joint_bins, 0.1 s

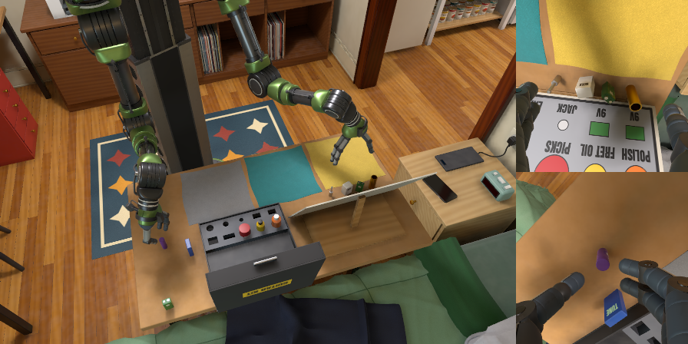R joints 18 -3 114 -25 -79 -142, 467 -389 96, 0 0 -100, -53 85 0, 36, tips 0 -27 145, 12 26 146, -12 26 146. L joints 5 22 90 -30 -82 -115, 671 312 141, 20 -9 -97, 36 93 -1, 126, tips 0 75 145, 12 -74 147, -12 -74 147. Torso joints 669. Base. Camera 1204 -511 1198, -51 38 -77, 63 78 -4

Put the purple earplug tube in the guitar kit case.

128 128 127 128 129 128 75 128 128 128 128 128 128 128 128 128 127 128 128 128 128 127 255 128 128 128 128 128 128 128 128 128 128 128 128 128
